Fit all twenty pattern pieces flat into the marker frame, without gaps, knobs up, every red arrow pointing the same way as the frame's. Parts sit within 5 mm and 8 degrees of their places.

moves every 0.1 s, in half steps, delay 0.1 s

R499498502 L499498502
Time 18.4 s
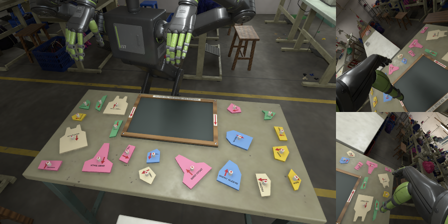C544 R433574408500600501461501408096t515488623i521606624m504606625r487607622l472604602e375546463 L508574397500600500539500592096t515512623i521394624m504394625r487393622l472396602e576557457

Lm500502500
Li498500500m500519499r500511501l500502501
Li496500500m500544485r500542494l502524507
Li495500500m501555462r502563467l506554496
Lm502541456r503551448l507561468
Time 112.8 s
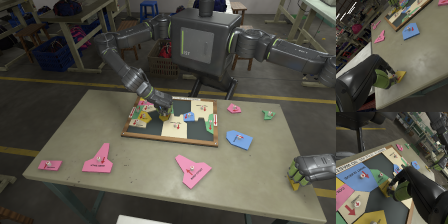C544 R496645400503600501599497509001t515534624i516557626m507545564r490542557l478541552e429590456 L601648323498600501598502482002t515466625i516443626m506456574r490460566l479461559e643589386

Li501508498m500500497r500500497
Lt501492498m500500497r500500497l500500498
Lm500500497l500499498
Lm500500497r500500497l500499498
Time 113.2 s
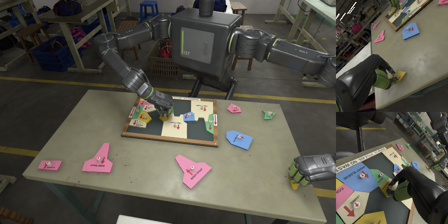C544 R496646400503600501599497509001t515534624i516557626m507545564r490542557l478541552e429591456 L601648323498600501598502482000t515465624i516443626m506456570r490460562l479460556e643589386

Rt500506498i501494498 L500494502
Rt500502500i500498500 L499480504m500500497r500499498l500499498
Rt500499500i500501500 L494462510500502500500
R500498502499500502500t500497500i500503500 L476448529500504500500
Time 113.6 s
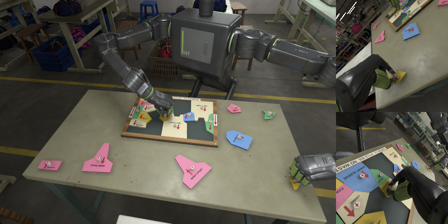C544 R496646400503600501599497509002t515534624i516557626m507545564r490542557l478541552e429591456 L601647323498600501598502482001t515466624i516444626m507456567r491460559l478459553e643588387

R499494502t500495500i499505500 L453444551500506500500m500499499r499499499
R499472502t500491500i499510500m500500502r500499504l500499502 L432460575500510500500
R490450500t500495500i499508500m500497505l501497503 L417480591500512500500
R462452489m500498505l500499503 L411494596502512500500
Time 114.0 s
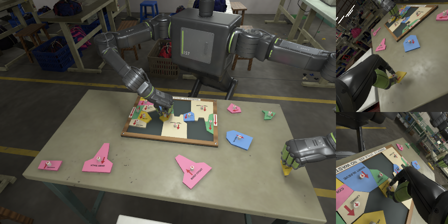C544 R496644400502600501600498509010t515529625i515563626m507545565r490541558l478541552e429589456 L592637333498600500597502477001t515466624i516444626m507455565r490458558l478459552e647587392

R433466478m500500503r500500502 L409498599502512501500
R414482470m500500502r500500502l500500502 L409498597500512502500
R412492468m500500502 L409498597500512502500
R435498479r500500502l501500502 L409498599502512501500
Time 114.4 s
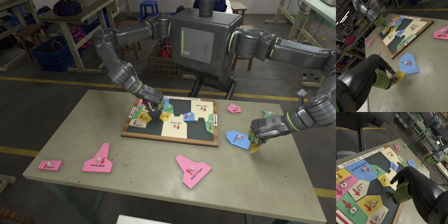C544 R484636395503600500600497509014t515526624i515568626m507543570r490541562l478540556e428586458 L573636354498600500595502468001t515466624i516444626m507455565r490458558l478459552e649587394

R467498490498500500500m499500502r500500502l501500502 L409498599502512500500
Rm499500502r500500502 L409498599500512500500
Rm500500502r500500502l500500502 L411498598500512502500
R499500502m500501502 L411498598500512502500
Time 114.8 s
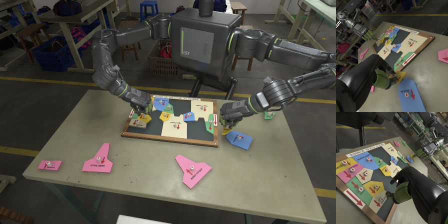C544 R474636392503600500600497509014t515526624i515568626m506543572r490541564l479539558e429587457 L553636375498600501592502460001t515466624i516444626m507455565r490458558l478459552e645588389

R499500502500500500500 L409498597500512500500
L409498597500512500500
L412500594500512502500
Re498500500 L424508585500510502500e399466449
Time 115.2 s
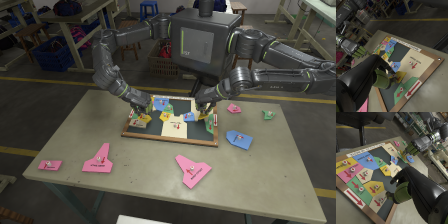C544 R474636392503600500600497509014t515526624i515568626m506543574r490541566l478539559e429587457 L533636396498600501587502451001t515466624i516444626m507455565r490458558l478459552e629589375

L439516571500508500500t502492498r500499500e405464460
L461520543500504500500e437492477
R500498502 L481526523e468512489
L494516508500500502500
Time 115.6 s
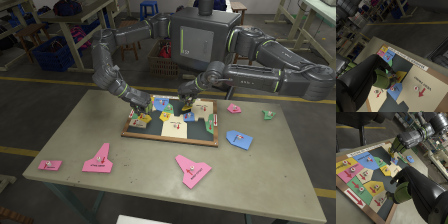C544 R474636392503600500600497509015t515526624i515568626m506543574r490541566l478539559e429586457 L520640410499600502584502446001t515466624i516444626m507455565r490458558l478459552e610586366

L499504502
L500500500
hold
hold
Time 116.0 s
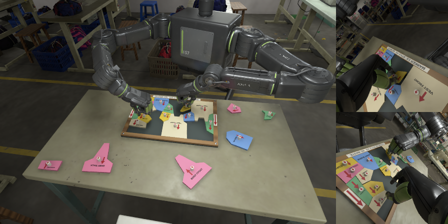C544 R474636392503600500600497509015t515526624i515568626m506543574r490541566l478539559e429587457 L519642411498600502584503446001t515466624i516444626m507455565r490458558l478459552e608587366

L500498502
hold
hold
hold
R502498501 L502500501
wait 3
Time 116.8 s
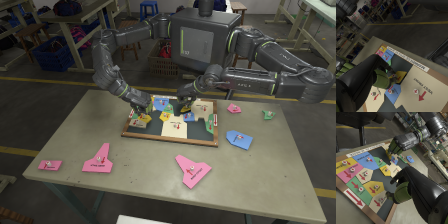C544 R475636391503600500600497509015t515526624i515568626m506543574r490541566l478539559e429587457 L519642411498600502584503446001t515466624i516444626m507455565r490458558l478459552e609587366

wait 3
L500500500500496502500
L499502496501490506500
L500504498
L500504500
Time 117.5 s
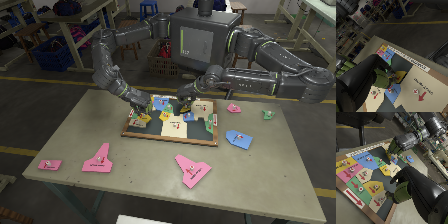C544 R474636391503600500600497509015t515526624i515568626m506543574r490541566l478539559e429587457 L519643411496600503586505449001t515466624i516444626m507455565r490458558l478459552e610588366

L499508502
L499510502
L500510500
L502508500500498500500
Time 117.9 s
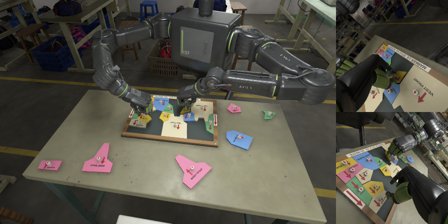C544 R474636391503600500600497509015t515526624i515568626m506543574r490541566l478539559e429587457 L519645411495600503586506450001t515466624i516444626m507455565r490458558l478459552e610589366

L502504500
L502502501500500500500
hold
hold
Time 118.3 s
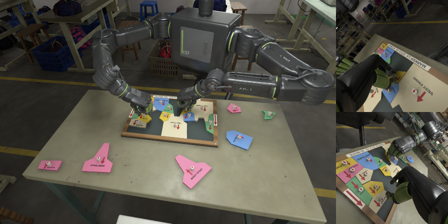C544 R475636391503600500600497509015t515526624i515568626m506543574r490541566l478539559e429587457 L519646410495600503586506450001t515466624i516444626m507455565r490458558l478459552e611590367

hold
Lt501496499i501504499
Lt499500500i500501500
L500500502500500498500t500502500i500498500
L500496502t500504500i499496500
L500478502t501510500i499489499m500500502r500500502l500500502
L500458502500500502500m500502504l501502503
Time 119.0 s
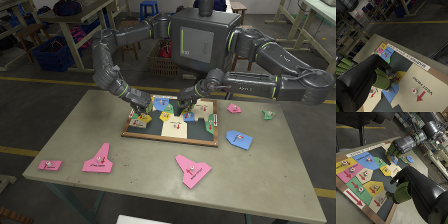C544 R475636391503600500600497509015t515526624i515568626m506543574r490541566l478539559e429587457 L519646410496600503587505450006t515469625i516441626m507455565r490458558l478459552e611589367

L500454502t500504500i500493500m500501503r500503504l500501502
L499462502i500498500m500502505r500502504l501502503
L499478502r500502504l501502503
Lt500499500i500501500m500501504r500500502
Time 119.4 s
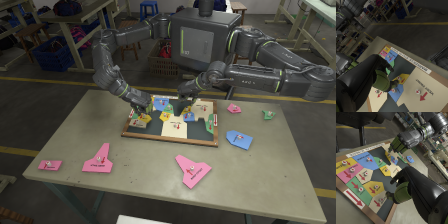C544 R475636391503600500600497509015t515526624i515568626m506543574r490541566l478539559e429587457 L519637410495600503586506450015t515475625i515432626m507457570r490460562l479461556e612586367

Lr500500502l500500502
Lm500499502r500500502
hold
Ll500500501 B500497505
B500492515
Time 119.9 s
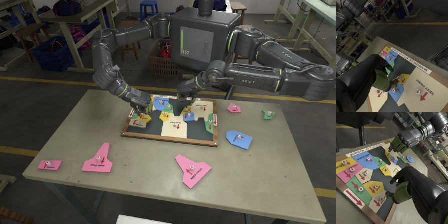C544 R475636391503600500600497509015t515526624i515568626m506543574r490541566l478539559e429587457 L519637410495600503587506450014t515474625i515432626m507457573r490460566l479461559e611586367

B500487527
B500481537
B501476546
Lm499499501 B501472555
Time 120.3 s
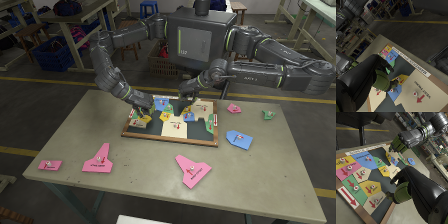C544 R477636389503600500598497518015t515526624i515568626m506543574r490541566l478539559e426587452 L520637411495600503591506458014t515474625i515432626m507457574r490460566l478461559e615586375

B501468563
B502465568
B502463573
B502461576
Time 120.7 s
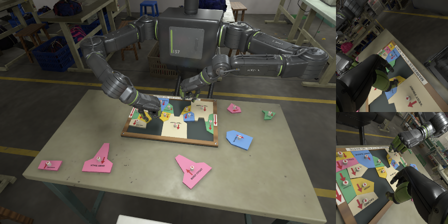C544 R484636384503600501593497537015t515526624i515568626m506543574r490541566l478539559e422587437 L521637415495600502597506477015t515474625i515432626m506456574r490460566l478461559e621586396

B502460578
B503460579
B503461578
B502463573
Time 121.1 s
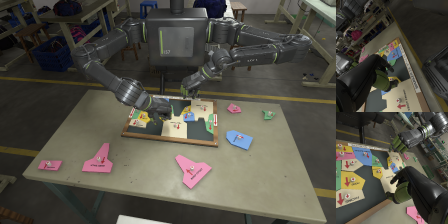C544 R493636380502600501581497558015t515526624i515568626m506543574r490541566l478539559e420587416 L522637419494600500600506500015t515474625i515432626m506456574r490460566l478461559e624586424

B502465570
B501468564
B501471557
B501475548
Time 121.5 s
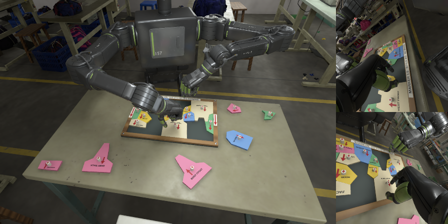C544 R501636379502600502568497573015t515526624i515568626m506543574r490541566l478539559e423587399 L522637422495600499598505521015t515474625i515432626m506456574r490460566l478461559e620586449

B501480539
B500486528
B500491518
hold
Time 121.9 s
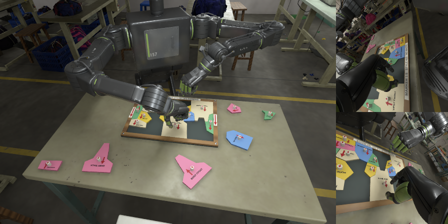C544 R505636378502600502560497580015t515526624i515568626m506543574r490541566l478539559e426587389 L521637424495600499595505531015t515474625i515432626m506456574r490460566l478461559e616586463

hold
hold
R486498495500504500500 L518498498500498500500 B500500501
R468498485500508500500 L537498493500494500500
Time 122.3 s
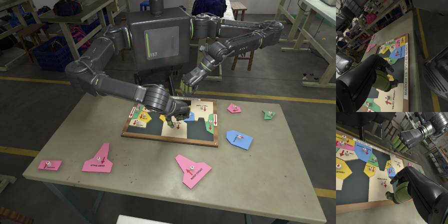C544 R506636378502600502559497581015t515526624i515568626m506543574r490541566l478539559e426587388 L522637424495600499595506532015t515474625i515432626m506456574r490460566l478461559e615586464

R442498475500516500500 L566498484500488500500
R421498466500522500500 L593498477500484498500
R411498458500526500500 L607498475500482498500
R409498457500526500500 L611498475500482500500
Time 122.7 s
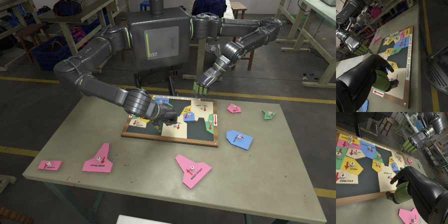C544 R493636372502600502569497572014t515526624i515568626m506543574r490541566l478539559e416587390 L539637420495600498591505541015t515474625i515432626m506456574r490460566l478461559e619587477

R409498457500526500500 L613498472502480500500
R409498457500526500500 L615498472501480498500
R409498457500526500500 L613498472500482498500
R409498457500526502500 L613498474500482498500
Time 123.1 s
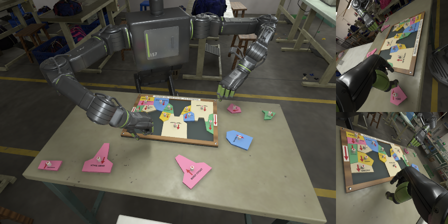C544 R473636362503600501582497557014t515526624i515568626m506543574r490541566l478539559e402587395 L564637413496600498584505554015t515474625i515432626m506456574r490460566l478461559e621587492

R409500457500526502500 L613498474500480498500e500494518
R409502457500526500500 L613500472501480498500
R409508457498526500500 L613506472501482498500
R412516460499524502500 L609514473500482498500
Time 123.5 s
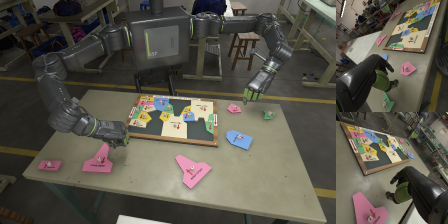C544 R454636351503600501592497539014t515526624i515568626m506543574r490541566l478539559e393587400 L589638407497600498575504566015t515474625i515432626m506456574r490460566l478461559e621587496

R423520465500522500500 L595516476500484498500
R437518472500518500500 L578516483500486498500
R458512481500512500500 L551512489
R479506491 L525506494500496498500
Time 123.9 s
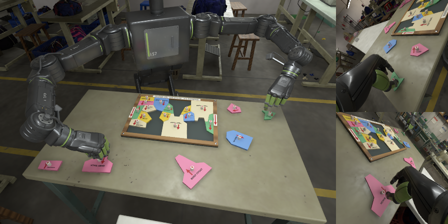C544 R438641344503600501597497524015t515526624i515568626m506543574r490541566l478539559e388589403 L609642402497600498568503574015t515474625i515432626m506456574r490460566l478461559e621588494

R493502498
hold
L499498502
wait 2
R499494504e497508503 Le500512500
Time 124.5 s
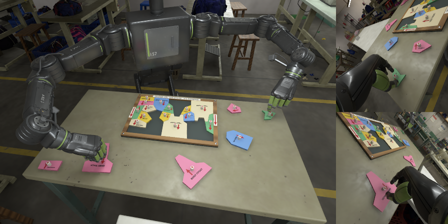C544 R437642343503600501597497524015t515526624i515568626m506543574r490541566l478539559e389589403 L611642402498600498567503574015t515474625i515432626m506456574r490460566l478461559e621589493

R498490507
R494494510
R494498510498502500500
R494506508
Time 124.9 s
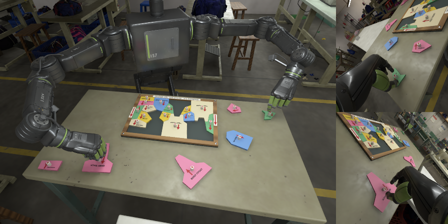C544 R437640344503600501597497524015t515526624i515568626m506543574r490541566l478539559e387590404 L611642402498600498567503574015t515474625i515432626m506456574r490460566l478461559e621590493

R497504505
hold
hold
R499498502
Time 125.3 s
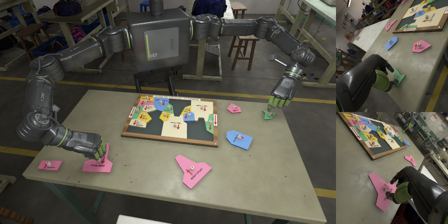C544 R436642345502600500597498523015t515526624i515568626m506543574r490541566l478539559e386590405 L611642402498600498567503574015t515474625i515432626m506456574r490460566l478461559e621590493

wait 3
R499510502t500505500i500493500
R499520504
R499524504t500505500i501493500
R499522502t500504500i501493500
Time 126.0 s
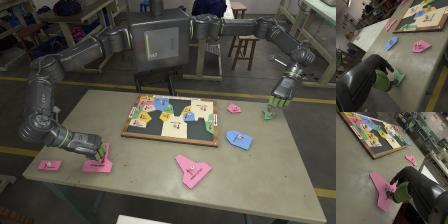C544 R436644345502600500597498523009t515530624i515563626m506543574r490541566l478539559e386591405 L611642402498600498567503574015t515474625i515432626m506456574r490460566l478461559e621590493

R499514502t500504500i501493500
Rt500504500i501493500
R500498500t500501500i500497499
Rt501505498i501493497m500500499l501500499
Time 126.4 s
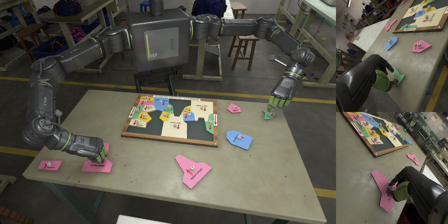C544 R436647345503600500597497523002t515533625i516557627m506543574r490541566l478539559e386592405 L611642402498600498567503574015t515474625i515432626m506456574r490460566l478461559e621590493

Rt501508497i501491496m500500497r500500497l501500497
hold
Rt500509498i501492498m500500497r500500497
Rt500508498m500500497r500500497l500500498
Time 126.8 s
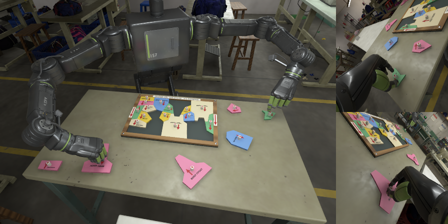C544 R436647345502600500597498523001t515533624i516556626m506544572r490541563l479540557e386592405 L611642402498600498567503574015t515474625i515432626m506456574r490460566l478461559e621590493

R499494502m500500497l500500498
R500480502m500500497r500500497l501501498
R507462504t501508498m500500497r500501497l501501498
R532448513
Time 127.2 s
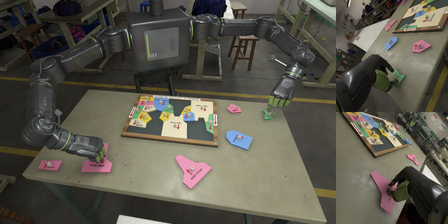C544 R436646345503600500597497523001t515533624i516556626m506544568r490540561l479540555e386592405 L611642402498600498567503574015t515474625i515432626m506456574r490460566l478461559e621590493

R559446520500502500500m500500497r500501498l500501498
R590462529
R612482536500502500500
R621494540500504500500
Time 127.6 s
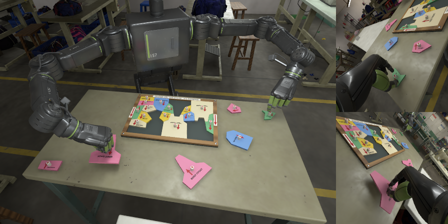C544 R448636349502600500597498522001t515533624i516556626m506544565r490541558l479541552e387588405 L611642402498600498567503574015t515474625i515432626m506456574r490460566l478461559e621590493

R621496540500504498500
R619496541500504498500e540492471
R619496541500504498500e550488469
R619498541500504498500e560488467
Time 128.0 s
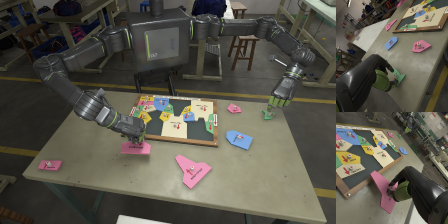C544 R474636358502600501598498520001t515533624i516556626m506544564r490541558l479541552e394587399 L611642402498600498567503574015t515474625i515432626m506456574r490460566l478461559e621590493

R617500541
R619496541500504498500
R619494539
R619498539500504498500
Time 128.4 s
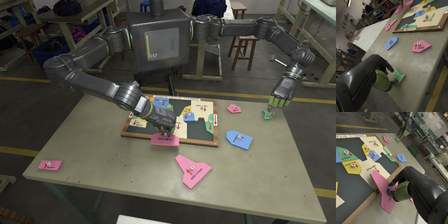C544 R501636367502600501599498517001t515533624i516556626m506544564r490541558l479541552e408585392 L611642402498600498567503574015t515474625i515432626m506456574r490460566l478461559e621590493

R617500539
R601506535500502498500
R579516528500502498500
R550524519
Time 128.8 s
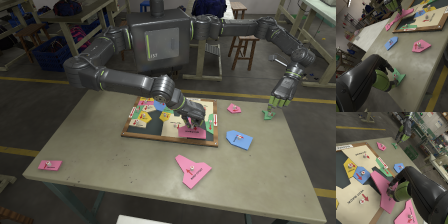C544 R526637375502600501599498515001t515533624i516556626m506544564r490541558l479541552e428583388 L611642402498600498567503574015t515474625i515432626m506456574r490460566l478461559e621590493

R523526511500502498500
R507518502
hold
hold
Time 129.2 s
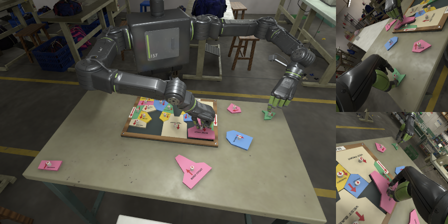C544 R533642378502600501599497514001t515533624i516556626m506544564r490541558l479541552e435585387 L611642402498600498567503574015t515474625i515432626m506456574r490460566l478461559e621590493

R497498503
hold
hold
hold
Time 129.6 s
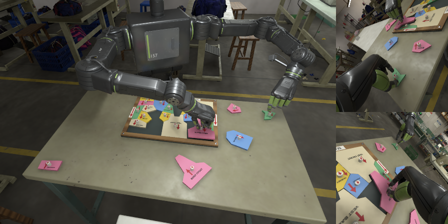C544 R533642378503600501599497514001t515533624i516556626m506544564r490541558l479541552e434585387 L611642402498600498567503574015t515474625i515432626m506456574r490460566l478461559e621590493

hold
hold
R496496501
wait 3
R498498500
Rt502508498m500501500r500501499
hold
hold
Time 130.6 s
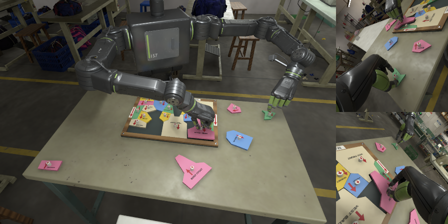C544 R533642378503600501599497514002t515533624i516556626m506544564r490542557l479541552e434585387 L611642402498600498567503574015t515474625i515432626m506456574r490460566l478461559e621590493

R495498503500504498500 L498492499
R493500504500508494500 L499490494
R492500502 L498494490
R497502503 L497502488
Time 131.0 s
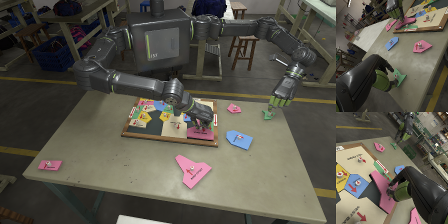C544 R532643378505600501599495510002t515533624i516556626m506545564r490542557l479541552e432585387 L611642401498600498567503574015t515474625i515432626m506456574r490460566l478461559e621590493

R499506502500502500500 L498504492
R498510500
R498510500 L498498500
R498508500
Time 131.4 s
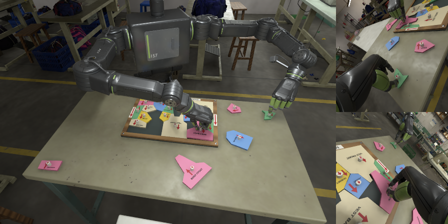C544 R532644378505600501599495509002t515533624i516556626m506545564r490542557l479541552e432586387 L611642399498600498567503574015t515474625i515432626m506456574r490460566l478461559e621591491

R498510500
R498510500
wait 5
L498498499
hold
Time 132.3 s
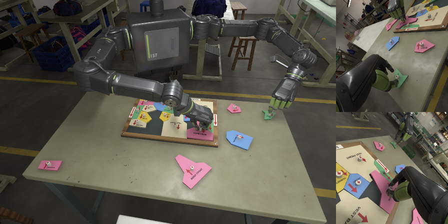C544 R532644378505600501599494509002t516533624i516555626m506545564r490542557l479541552e432587387 L611642399498600498567503574015t515474625i515432626m506456574r490460566l478461559e621591490

hold
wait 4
R496500501
R497490503
R499482502
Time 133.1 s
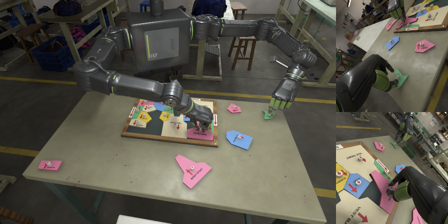C544 R532644378505600501599495509002t516533624i516556626m506545564r490542557l479541552e432586387 L611643399498600498567503574015t515474625i515432626m506456574r490460566l478461559e621591490

R499478502
hold
hold
R496496501
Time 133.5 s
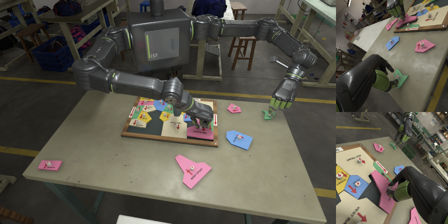C544 R532642378505600501599495509002t516533624i516556626m506545564r490542557l479541552e432585387 L611643399498600498567503574015t515474625i515432626m506456574r490460566l478461559e621591490

hold
hold
hold
R499500502500494500500 L496508501t500494500i500506500
R498504500500490500500 L496520501
